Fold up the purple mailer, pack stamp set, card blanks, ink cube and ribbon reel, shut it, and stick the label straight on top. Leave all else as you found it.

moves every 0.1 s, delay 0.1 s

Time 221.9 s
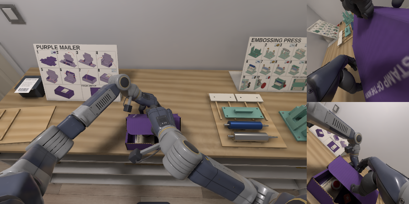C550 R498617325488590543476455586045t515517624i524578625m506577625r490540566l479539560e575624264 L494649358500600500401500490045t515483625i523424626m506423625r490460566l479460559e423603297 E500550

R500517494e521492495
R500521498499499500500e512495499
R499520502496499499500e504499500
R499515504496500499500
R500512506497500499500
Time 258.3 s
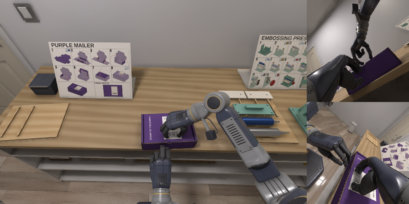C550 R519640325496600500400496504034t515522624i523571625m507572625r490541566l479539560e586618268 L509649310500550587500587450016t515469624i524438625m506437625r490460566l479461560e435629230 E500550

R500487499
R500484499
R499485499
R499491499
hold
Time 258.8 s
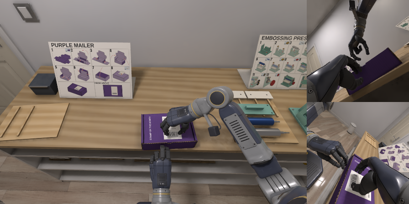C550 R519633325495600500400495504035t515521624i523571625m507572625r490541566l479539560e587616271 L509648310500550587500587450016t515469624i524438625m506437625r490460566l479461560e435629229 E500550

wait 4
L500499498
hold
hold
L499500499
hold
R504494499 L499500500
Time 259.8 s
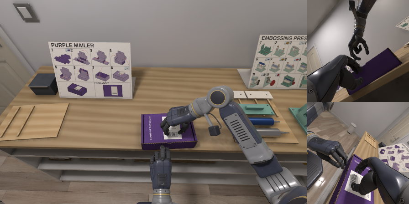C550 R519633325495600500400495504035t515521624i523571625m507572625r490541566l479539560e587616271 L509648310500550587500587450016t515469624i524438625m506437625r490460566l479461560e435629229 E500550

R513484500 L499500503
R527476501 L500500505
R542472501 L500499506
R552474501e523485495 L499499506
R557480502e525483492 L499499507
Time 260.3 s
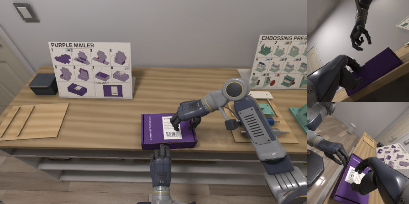C550 R531624326495600500400495504035t515521624i523571625m507572625r490541566l479539560e592612271 L509648312500550587500587450016t515469624i524438625m506437625r490460566l479461560e436629230 E500550

R554487502e527481490 L499500508
R544492501e524481490 L499500510
R533496501e520482491 L499500511
R524498501e515485493 L498500510
R514499500 L498499509
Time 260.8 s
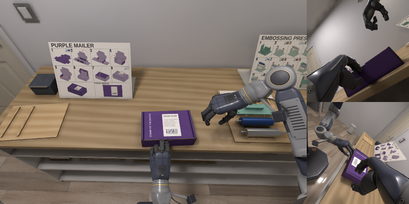C550 R557617327494600500400494504035t515521624i523571625m507572625r490541566l479539560e605603265 L509649317500550587500587450016t515469624i524438625m506438625r490460566l479461560e436630231 E500550

R505499499 L499499508
L499499506
L499500503i499500500
hold
hold
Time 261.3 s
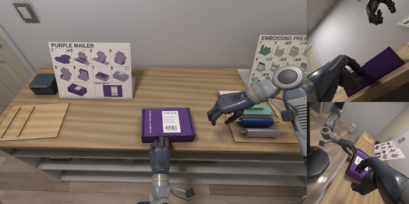C550 R561617327494600500400494504035t515521624i523571625m507572625r490541566l479539560e607601264 L508649321500550587500587450016t515469624i524438625m506438625r490460566l479461560e437630233 E500550

hold
L499494491t500509500i501491500m500491500
L496486483t500515500i501485500m500485500
L486474485
L475463492499500500500t500508500
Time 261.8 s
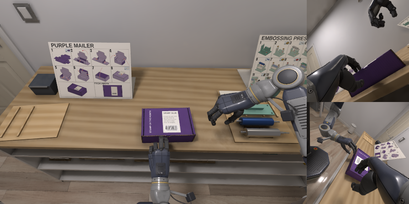C550 R561617327495600500400495504035t515521624i523571625m507572625r490541566l479539560e607601264 L507645317500550587500587450036t515478624i524428625m507427625r490460566l479461560e436629229 E500550

L466463499498502500500
L460467505496504500500
L458473514493506501500
L459478520490508502500
L470485518492507501500
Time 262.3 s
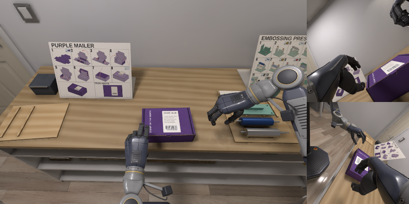C550 R561617327495600500400495504035t515521624i523571625m507572625r490541566l479539560e607601264 L487627321506558581494581442046t515483624i524423625m506423625r490460566l479461560e428620209 E500550

L481492513494505500500
L485495511495504501500
L485494511496504501500
L484495511496504500500
L484496511495504500500
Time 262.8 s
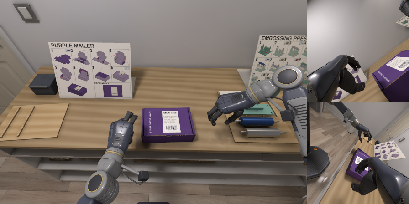C550 R561617327495600500400495504035t515521624i523571625m507572625r490541566l479539560e607601264 L478623327512567574487575435046t515483624i524423625m506423625r490460566l479461560e431618204 E500550

L483496513494505501500
L483497515493506501500
L484497515494505501500
L487497512495504501500
L491498507496503500500e489501514
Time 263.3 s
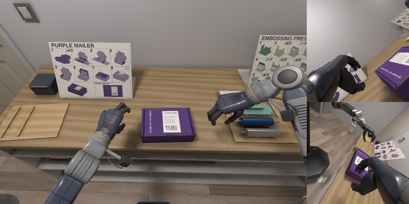C550 R562617327495600500400495504035t515521624i523571625m507572625r490541566l479539560e607601264 L469622335518575563479566428046t515483624i524423625m506423625r490460566l479461560e416620217 E500550

Le498502505
hold
hold
hold
hold
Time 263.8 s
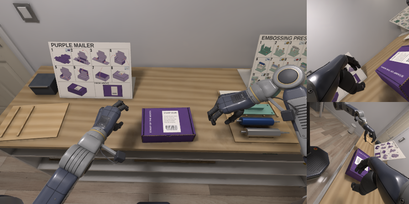C550 R561617327495600500400495504035t515521624i523571625m507572625r490541566l479539560e607601264 L468621337519577561477564427046t515483624i524423625m506423625r490460566l479461560e413620221 E500550

hold
hold
hold
hold
hold
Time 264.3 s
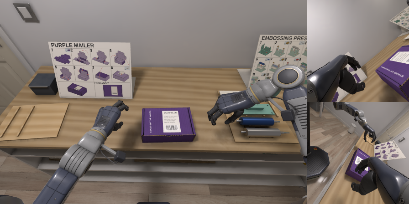C550 R562617327495600500400495504035t515521624i523571625m507572625r490541566l479539560e607601264 L468621337519577561477564427046t515483624i524423625m506423625r490460566l479461560e413620221 E500550

hold
hold
hold
hold
hold
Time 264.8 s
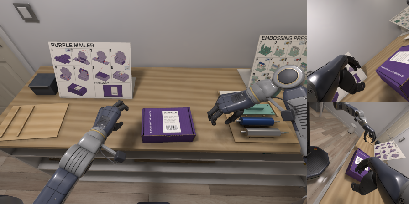C550 R562617327495600500400495504035t515521624i523571625m507572625r490541566l479539560e607601264 L468621337519577561477564427046t515483624i524423625m506423625r490460566l479461560e413620221 E500550

done
